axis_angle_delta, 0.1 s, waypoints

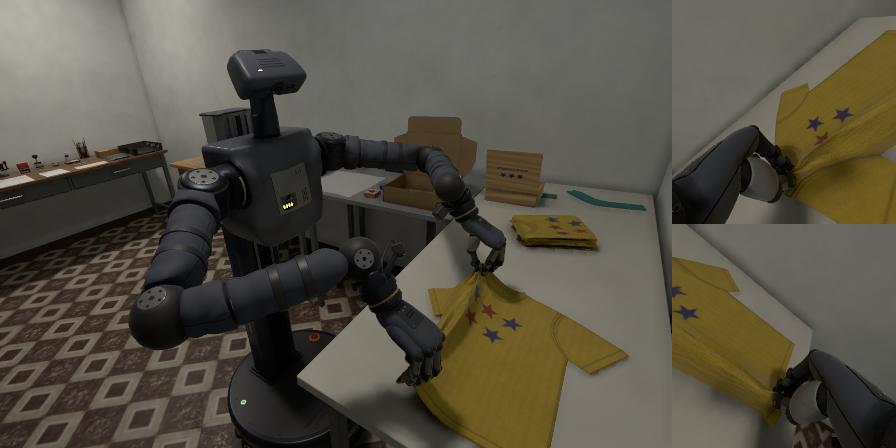R 588 -195 76, 0 0 -100, 100 1 0, 0, tips 16 37 124, 23 51 126, 4 51 126, -12 47 121, -28 49 109. L 584 167 76, 0 0 -100, -100 -1 0, 1, tips 15 -34 125, 21 -50 126, 5 -51 125, -12 -48 122, -27 -49 110. Base. Camera 768 -598 561, -59 69 -42, 78 62 -8

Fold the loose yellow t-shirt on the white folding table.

right position: 0.6 0.0 2.9; rotation: -0.10 0.41 0.91 0.6; thumb: 0.3 3.1 -1.5; index: -0.3 -1.9 -0.9; middle: 0.1 -0.9 -0.5; ring: 0.0 0.0 0.0; little: 0.0 0.0 0.0
left position: 0.7 0.0 2.9; rotation: 0.64 -0.77 0.06 0.5; gripper: 0.0; thumb: 0.4 -3.5 -1.6; index: -0.2 1.9 -0.9; middle: 0.0 0.9 -0.4; ring: 0.0 0.0 0.0; little: 0.0 0.0 0.0
